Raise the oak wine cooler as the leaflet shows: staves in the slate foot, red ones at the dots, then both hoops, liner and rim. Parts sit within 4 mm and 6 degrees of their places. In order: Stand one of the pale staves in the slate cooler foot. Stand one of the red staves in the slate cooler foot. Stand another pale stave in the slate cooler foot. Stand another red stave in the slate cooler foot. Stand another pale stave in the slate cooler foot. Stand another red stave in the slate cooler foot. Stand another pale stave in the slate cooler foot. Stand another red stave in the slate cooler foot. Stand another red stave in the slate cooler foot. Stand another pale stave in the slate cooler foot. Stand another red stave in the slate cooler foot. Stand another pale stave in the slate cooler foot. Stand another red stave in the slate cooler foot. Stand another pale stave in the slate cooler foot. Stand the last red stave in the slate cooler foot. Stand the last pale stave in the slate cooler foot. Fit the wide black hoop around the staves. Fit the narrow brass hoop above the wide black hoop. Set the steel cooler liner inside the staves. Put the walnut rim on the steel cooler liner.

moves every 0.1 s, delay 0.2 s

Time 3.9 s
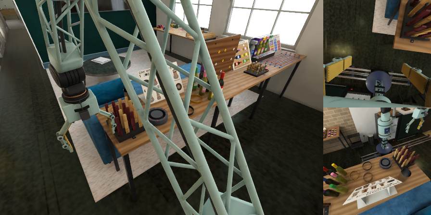C537 R417643374500600500581500558176e471467323

hold
B500495500
B500483500
B500468500
B500458500
B500457500
B501466500
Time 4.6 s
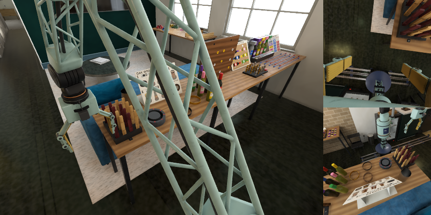C537 R417643374501600500581499558176e469467322

B501483500
hold
hold
hold
hold
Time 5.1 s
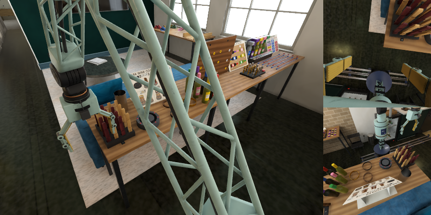C537 R417643374500600500581501558176e471467324

hold
R502500509500501500460
R504500519500503500460
R507500535500510500460
R510500548500520500460
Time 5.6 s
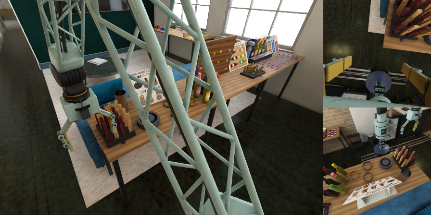C537 R417643378500600500582500557170e471467325

R513499560500532500460
R514500565500541500460
R514499567501546500460
R514500569502547499460
R514500568502547499460
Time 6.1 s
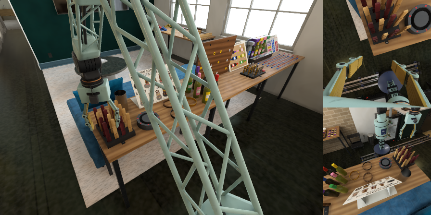C537 R423643404500600498599501510106e473473339

R513500567502546499460
R513500564503543499460
R512500558503537499471
R511500550503527500500
R509500543503517500500
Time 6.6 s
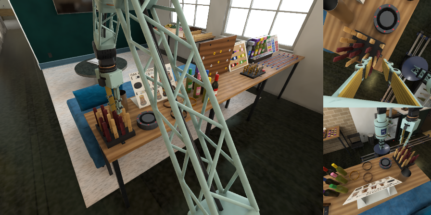C537 R430642438500600498576498435034e477484358

R506500531503509500500
R503499519
R502500509
hold
hold
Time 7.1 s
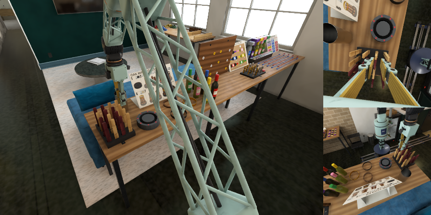C537 R434642455500600499559499419026e479491369

hold
hold
hold
R499508502
R498519503
R498533503
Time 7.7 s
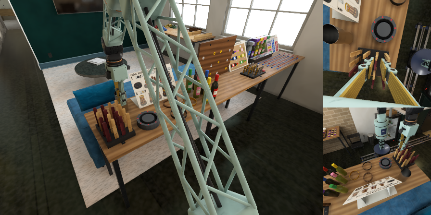C537 R434642455500600500559500419026e478491369

R499538501
R500532500500500500500
R500521500
R500508500
R500503500
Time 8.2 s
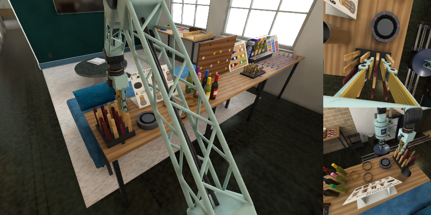C537 R433657456500600499559499419026e476498374

hold
hold
R500500500500500500474
hold
hold
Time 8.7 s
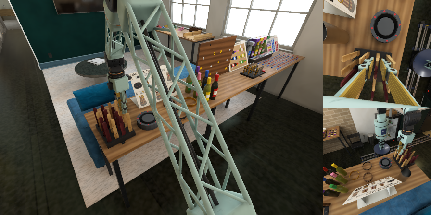C537 R433659456500600500559500419026e475499375

hold
hold
hold
R500498500
R500491500
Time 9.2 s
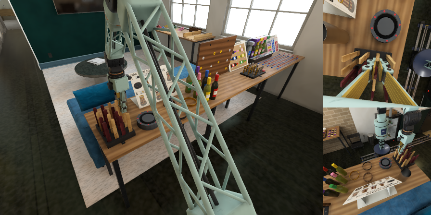C537 R433659456500600500559500419008e475499375

R500482500
R500469500
R501461501
R506465503499499500500
R512477507499495500500
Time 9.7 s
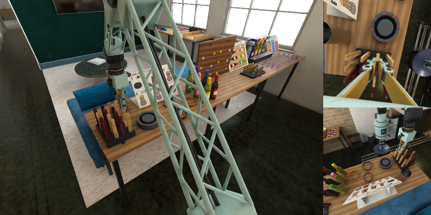C537 R433652456500600500559500419008e477496372

R519492511499484500500
R523498512500473500500
R525502514501465500500
R525503513501463499500
R525503513500462499500
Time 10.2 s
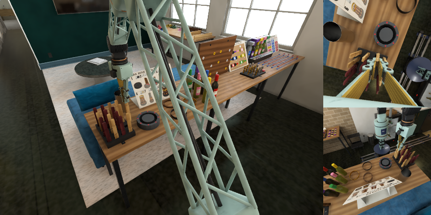C537 R442642460499600500579500439008e484492372

R525503513500462499500
R524502514500461500500
R524502513501461500500
R523502512501462499500
R523503512501468499500
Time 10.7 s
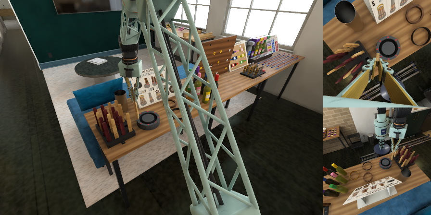C537 R455643467499600499600501504008e491494376

R524503513501475499500
R530504516500485500500
R536504519
R538504520
R536504519
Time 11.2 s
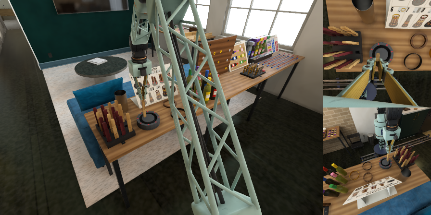C537 R469645475500600500588500548008e498496381

R528503514
R518503510
R508500504501500498500
R502500501
hold
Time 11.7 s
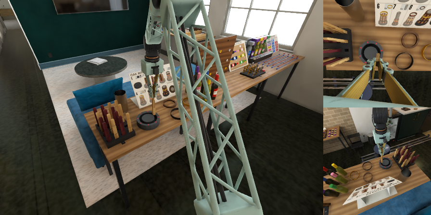C537 R482647482499600499588501547008e505499385

hold
R500505500
R500510500500499500500
R500515500
R500515500
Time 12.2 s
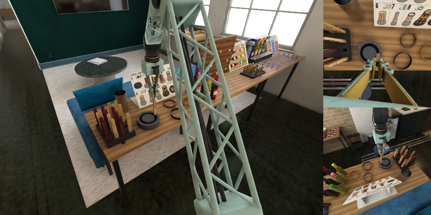C537 R483647482501600500588500547008e504499385

R500515500
R500516500
R500514500
R500511500
R500506500
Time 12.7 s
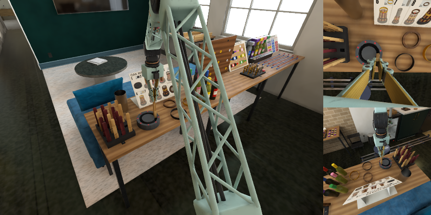C537 R483655482501600500588500548008e504502388

hold
hold
R500501500500500501517
hold
hold
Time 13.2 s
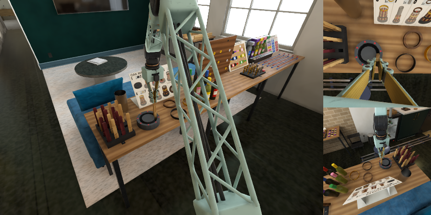C537 R483658482501600500588499548008e503504389

R500501499
hold
hold
R500498500
R500492500
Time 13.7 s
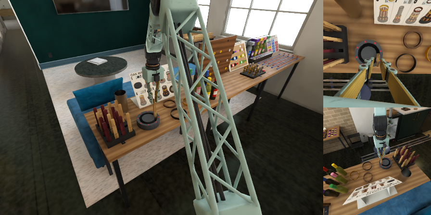C537 R483658482500600500588500548026e504504389

R499483500
R497471499
R493465497
R486472492500503500500
R477484487500508500500
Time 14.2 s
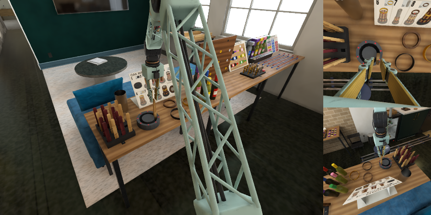C537 R482650482500600500588500548026e504498385

R467496481499519499500
R459499477499530500500
R457500476500535500500
R459500477500536500500
R459500477499536501500
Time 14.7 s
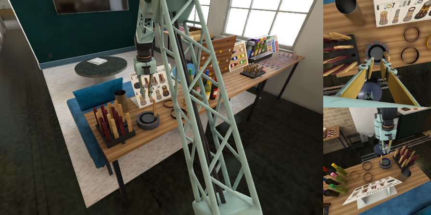C537 R469643474500600500597500524026e498494379

R460500477499536501500
R460500477499536501500
R460500477499536501500
R460500478499536501500
R463500479500531501500
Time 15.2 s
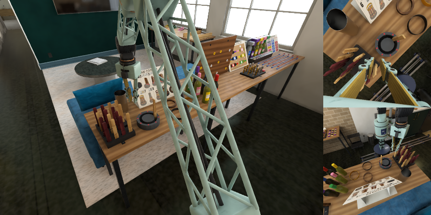C537 R448643462501600501592500460026e486492373

R465501480500525501500
R471507483499516501500
R476515487499508501500
R485527493
R494534496
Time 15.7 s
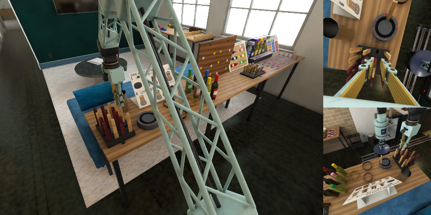C537 R429644452501600501561500421026e475492367

R499531499
R500522500500500501500
R500510500
hold
hold
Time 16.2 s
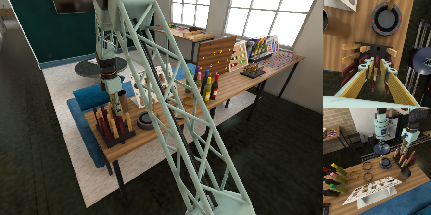C537 R425658450501600500559499419026e470498371

hold
R500500500500500500474
hold
hold
hold
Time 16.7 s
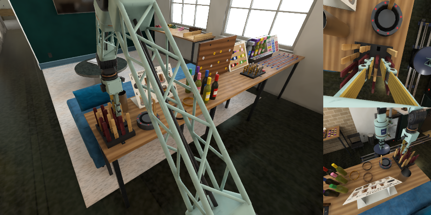C537 R425659450500600500559500419026e470498372

hold
hold
hold
R500493500
R500484500
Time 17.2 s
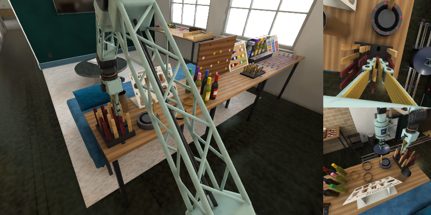C537 R425659450500600500559500419008e470498372

R500470500
R501460501
R506462505500498500500
R513475510499495500500
R520491518499485500500
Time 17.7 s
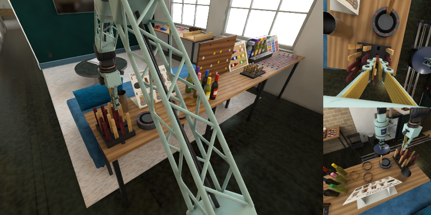C537 R426646450500600501559500419008e473493368

R526499523499473500500
R528503523500465500500
R527503522501463500500
R525501521501463500500
R524502520501462500500
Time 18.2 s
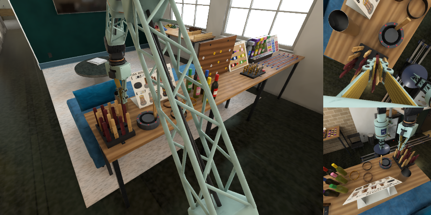C537 R437642460499600499587500450008e480493371

R524503520501462499500
R524502520501463499500
R524502521501463499500
R524502521501462500500
R525502521501462500500
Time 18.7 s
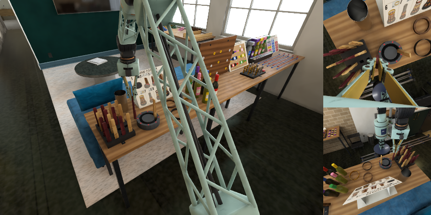C537 R450643470500600499599500516008e486496377

R526502521501462500500
R526502521501467500500
R524502519500476499500
R527504518501486499500
R531506518
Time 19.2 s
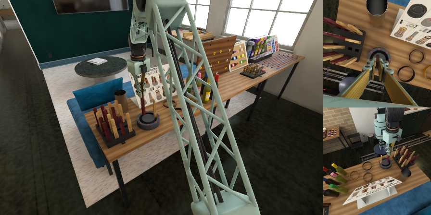C537 R463644481499600499569501572008e494500384

R530506515
R522503511
R512501505
R505500502
hold
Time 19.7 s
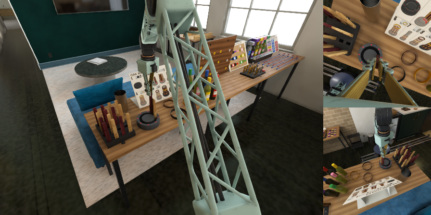C537 R476647488499600500563501578008e501504389

hold
R500501499
R502504498
R504508497
R503512497
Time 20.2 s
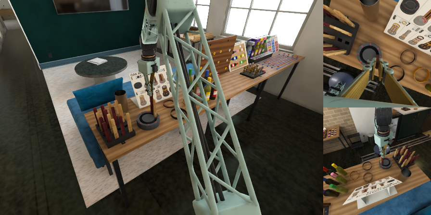C537 R477647488500600500563500578008e501504389

R501515498
R500517500500500499500
R500516500
R500515500
R500511500
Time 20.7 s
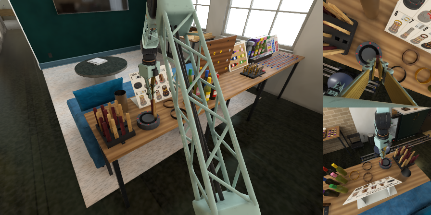C537 R478654488501600500563499578008e501506390

R500506500
hold
R500501500
hold
R500501501501500500517
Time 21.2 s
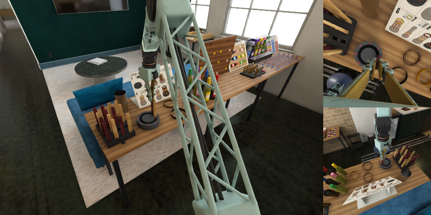C537 R478658488501600500563499578008e501508392

hold
hold
hold
R500498499
R500492499
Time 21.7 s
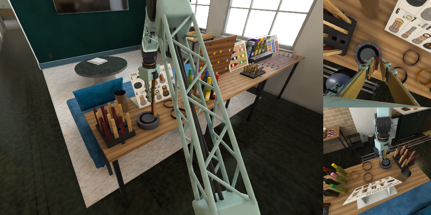C537 R478658488501600501563499578026e501508392

R500484499
R498472498499500501500
R496466496
R492472490499503500500
R487483484499509500500
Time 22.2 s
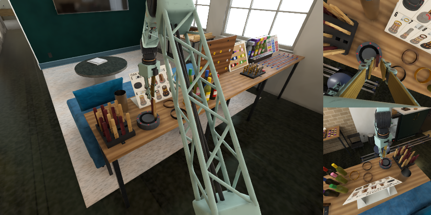C537 R478650487500600501563499578026e501504389

R482495478499521500500
R480498474499531500500
R479499473500537500500
R479500474499539500500
R480500474499539500500
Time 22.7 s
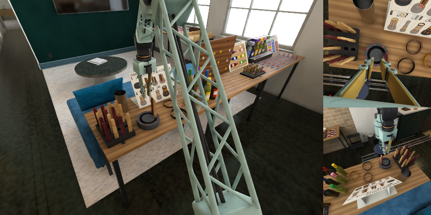C537 R468644476500600501589499546026e497495380

R480500475499539501500
R479500475499539501500
R480499475499538501500
R480500475499538500500
R481500475499538500500
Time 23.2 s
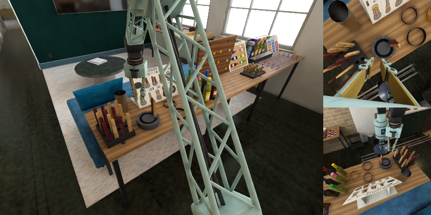C537 R459643464500600501599500483026e492490374

R480500475499538501500
R481500475499534501500
R482502477499528501500
R484508480499518500500
R487517484499508500500
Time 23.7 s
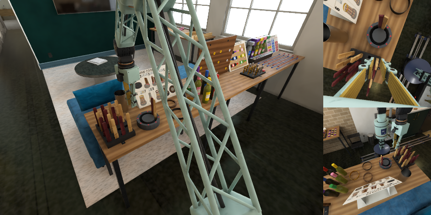C537 R448644450500600501565501424026e486485365

R492527490
R497534495
R500530499
R500521500500500501500
R500509500
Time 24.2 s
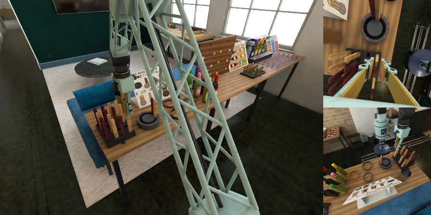C537 R444656445501600500559500419026e482489367

R500503500
hold
hold
R500500500500500500474
hold
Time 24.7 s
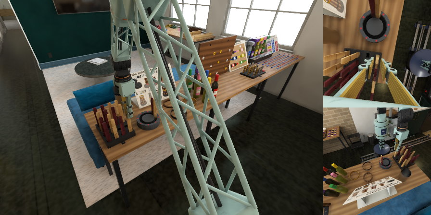C537 R444659445500600500559500419026e481491370

hold
hold
hold
hold
R500499500
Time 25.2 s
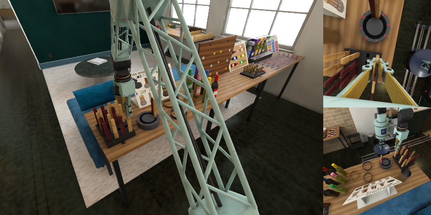C537 R444659445500600500559500419009e481491370

R500493500
R500485500
R500473500
R500463501
R502463504
